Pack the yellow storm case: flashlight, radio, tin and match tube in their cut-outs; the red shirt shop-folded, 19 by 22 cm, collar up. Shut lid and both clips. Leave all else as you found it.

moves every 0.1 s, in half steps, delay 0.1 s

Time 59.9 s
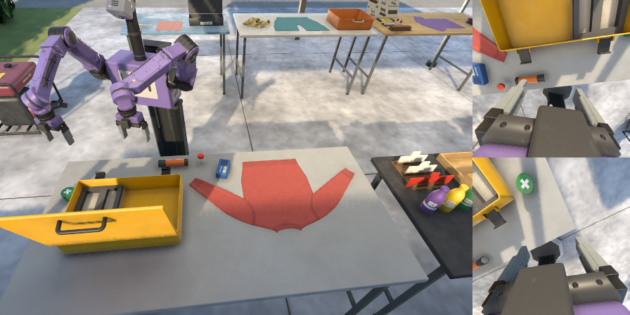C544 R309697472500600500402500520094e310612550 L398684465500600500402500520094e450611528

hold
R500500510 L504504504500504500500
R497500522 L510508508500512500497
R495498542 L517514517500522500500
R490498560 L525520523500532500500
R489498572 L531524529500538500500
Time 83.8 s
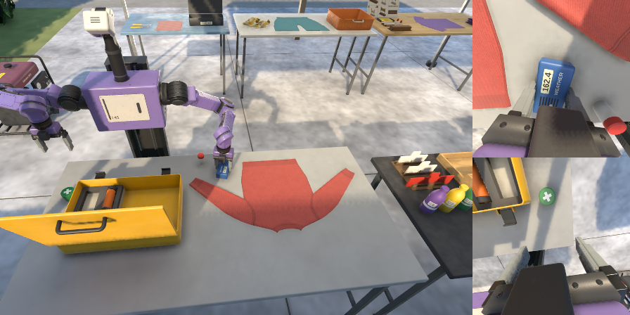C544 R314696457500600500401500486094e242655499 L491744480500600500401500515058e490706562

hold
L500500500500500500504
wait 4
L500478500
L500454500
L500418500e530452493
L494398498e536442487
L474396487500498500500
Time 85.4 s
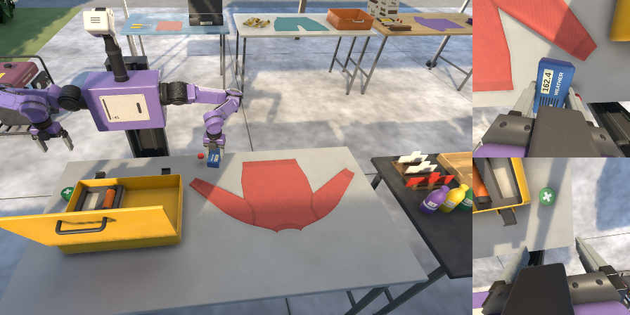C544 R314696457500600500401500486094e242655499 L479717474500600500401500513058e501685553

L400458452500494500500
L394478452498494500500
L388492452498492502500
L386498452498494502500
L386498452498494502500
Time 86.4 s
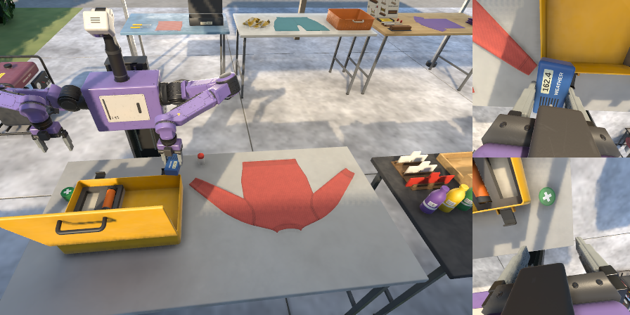C544 R314696457500600500401500486094e242655499 L434711454501600500400501503058e496642511

L386498452498494502500e419462405
L386498452500492502500e413472409
L386498452e409476417
L386498452498494502500e405482423
L386498452498494502500e402488430
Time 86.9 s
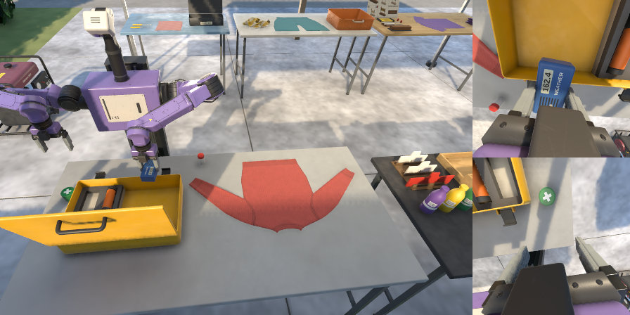C544 R314696457500600500401500486094e242655499 L410711444501600501400501499058e478634491

L386498450498492500500e398494436
L388498450498492500500e396500442
L386498450498492500500e394506448
L386498450498494502500e394510454
L388498450498494502500e391516460
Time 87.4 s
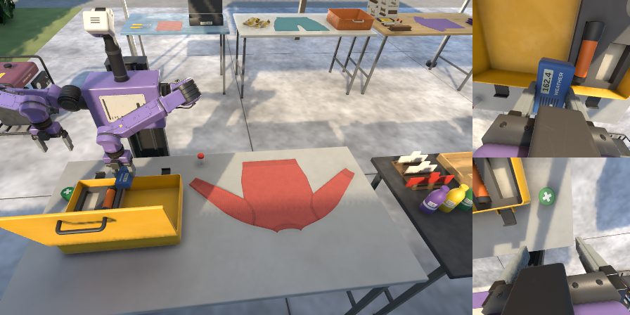C544 R314696457500600500401500486094e242655499 L388711435501600501400501494058e456632477

L388496450498494502500e391522466
L388500450498494502500e387528472
L388510454e385540476
L389524458e387550482
L399540462496498500500e390558488
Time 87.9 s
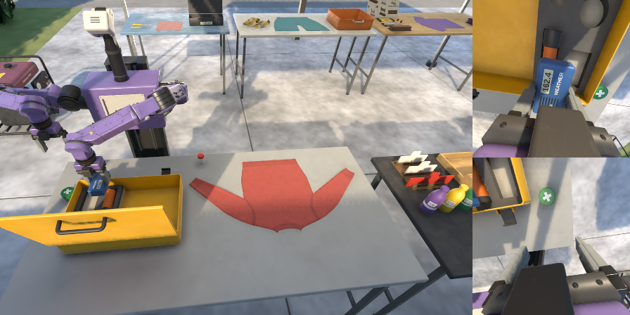C544 R314696457500600500401500486094e242655499 L362712424500600502401500490058e432638470

L411550467e402566493
L443558476e432556496
L470558487
L494542494
L504522496
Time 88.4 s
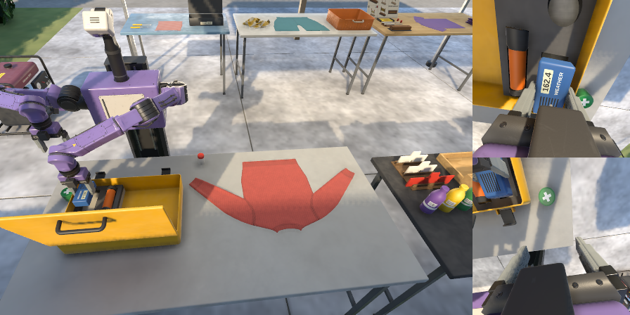C544 R313696457500600500401500486094e242655499 L347722420501600501401501489058e414650468

hold
L502500498
hold
hold
L500500500
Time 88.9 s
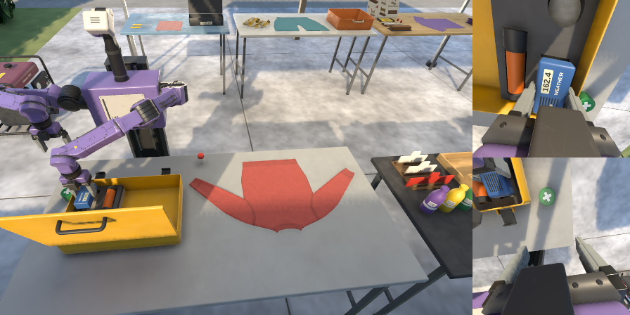C544 R313696457500600500401500486094e242655499 L348725419500600500401500489058e414651467

L500504500
L500510500
L502512500
L502512500
L502512500
L500512500
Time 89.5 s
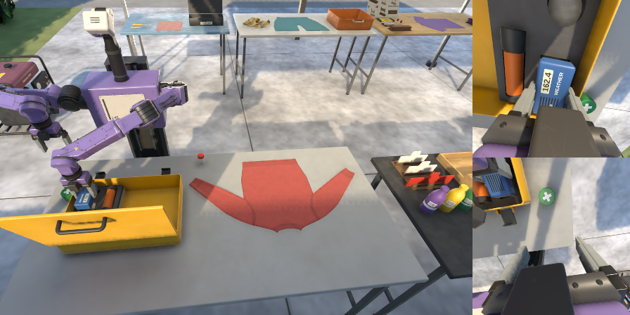C544 R313696457500600500401500486094e242655499 L348727419500600500401500489058e413652467

L500512500
L500510500
L500510500
L500512502
L502512502
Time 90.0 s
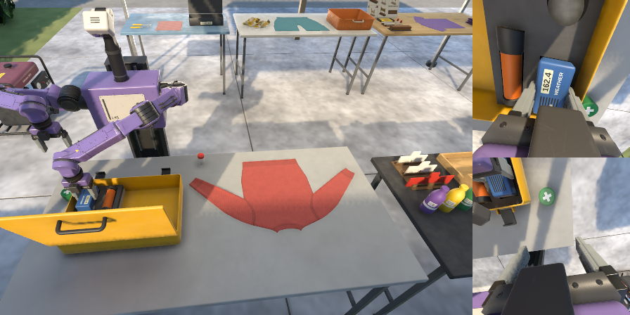C544 R314696457500600500401500486094e242655499 L348730419500600500401500489058e413653467

L502514500
L502512500
L500512500
L500510500
L500510500
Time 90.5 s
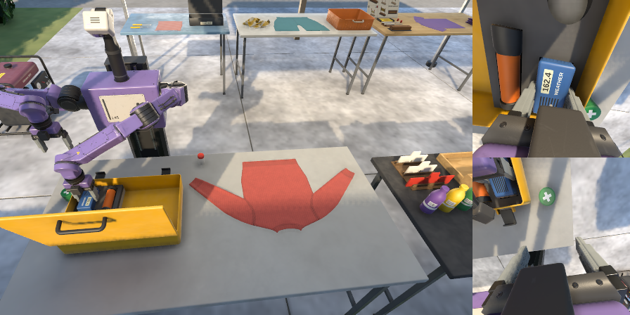C544 R314696457500600500401500486094e242655499 L348733419500600500401500489058e413654467

L500512500
hold
L502508500500500500500
L500498500
hold
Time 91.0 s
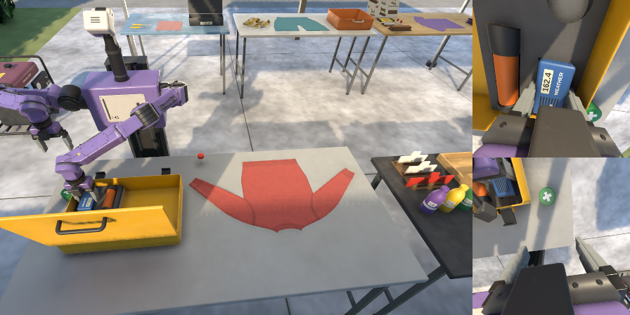C544 R314696457500600500401500486094e242655499 L348734419500600500401500489058e413655467

hold
hold
hold
hold
L502498502500500500510
hold
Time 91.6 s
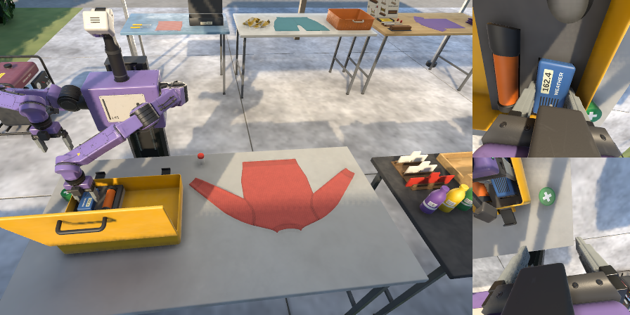C544 R314696457500600500401500486094e242655499 L348734419500600500401500489058e412655467

hold
L500500500
hold
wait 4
L500482500
L500462500
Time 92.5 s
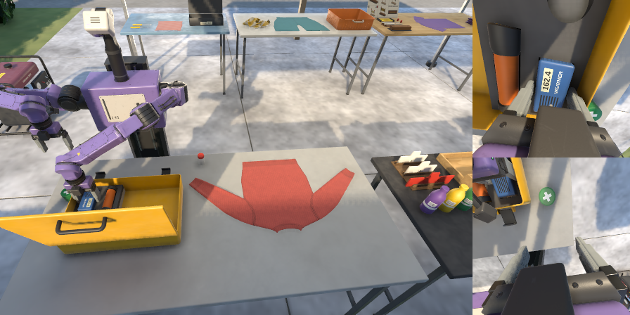C544 R314696457500600500401500486094e242655499 L348734419500600500401500489068e413655467

L500436500
L502418502
L510408506e518452509
L516408511e526452509
L516422513
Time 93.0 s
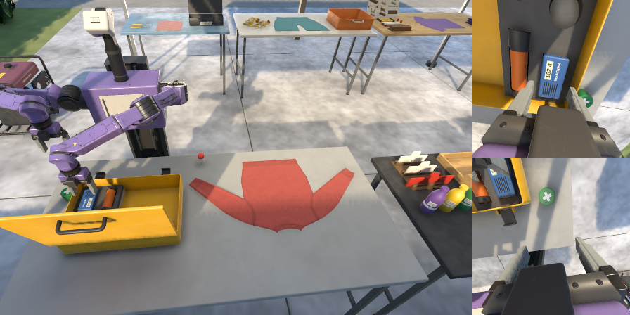C544 R313696457500600500401500486094e242655499 L348719420500600500401500489068e414648468

L516438509
L510462506
hold
hold
hold
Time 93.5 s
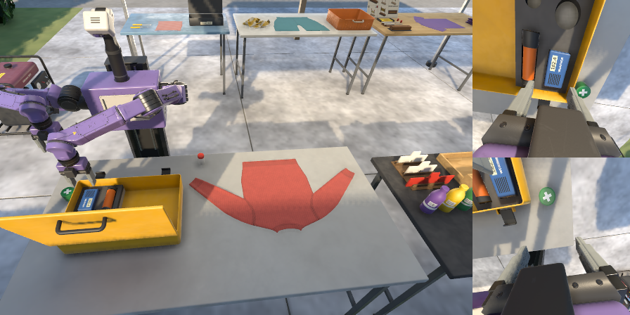C544 R314696457500600500401500486094e242655499 L351709421500600500401500489068e418641470

hold
R500502496500498500500 L518500509500502500500
R500506490 L537500517500504500500
R503512484500496500500 L565500530500508500500
R505516480500494500496e504498488 L583502539500510500497e594468505
R505518476500492500500e505498484 L594500545500512500500e604470512
